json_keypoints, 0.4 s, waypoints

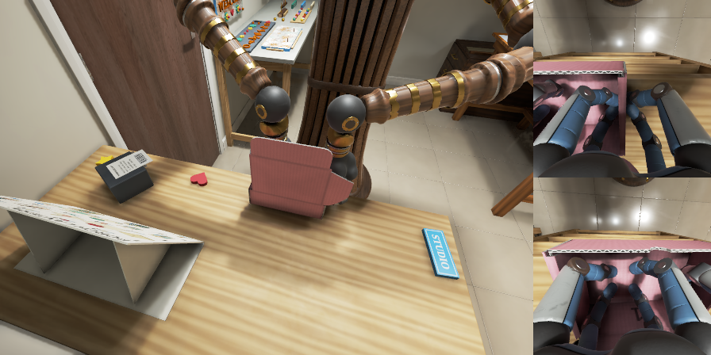R 653 -156 819, 0 11 -99, 69 72 8, 36, tips 0 -25 174, 31 0 178, 0 31 178, -26 0 175. L 655 -19 819, 0 1 -100, -70 71 1, 10, tips 0 16 171, 14 -3 170, 3 -13 169, -12 6 169. Base. Camera 1153 -67 1396, -66 -18 -73, -26 96 0
{"right": {"points": [653.2, -169.0, 937.9, 633.3, -176.2, 816.4, 672.1, -135.5, 820.7], "thumb": [0.0, -25.0, 174.1], "index": [31.1, 0.1, 178.1], "middle": [-0.2, 31.0, 178.0], "ring": [-25.8, -0.2, 174.7]}, "left": {"points": [654.5, -20.6, 939.1, 644.2, -8.7, 819.2, 665.4, -30.2, 819.1], "thumb": [0.0, 16.5, 171.1], "index": [13.6, -2.8, 169.5], "middle": [3.1, -13.3, 168.9], "ring": [-11.9, 5.6, 168.5]}, "base": [0.0, 0.0, 0.000]}

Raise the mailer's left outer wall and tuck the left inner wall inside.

{"right": {"points": [652.8, -169.0, 928.6, 630.4, -176.9, 806.8, 673.8, -131.3, 812.3], "thumb": [0.0, -31.1, 178.0], "index": [30.1, 0.2, 177.6], "middle": [-0.2, 30.9, 177.9], "ring": [-31.2, -0.2, 177.6]}, "left": {"points": [655.0, -21.0, 936.2, 643.2, -9.0, 816.2, 666.3, -32.2, 816.1], "thumb": [0.0, 18.4, 171.5], "index": [15.2, -2.9, 169.7], "middle": [3.0, -15.1, 169.0], "ring": [-13.5, 5.7, 168.8]}, "base": [-0.2, -0.1, 0.000]}
